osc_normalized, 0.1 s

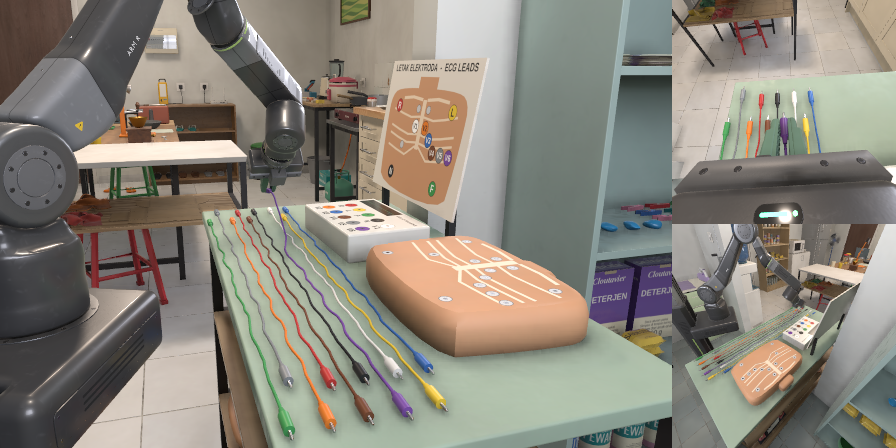R 673 -176 90, 69 32 -65, 41 -91 -1, 10. Camera -551 -449 342, 96 9 -26, 10 -100 0

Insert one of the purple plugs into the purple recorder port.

[-0.050, -0.037, 0.080, -0.040, 0.093, 0.007, 1.00]
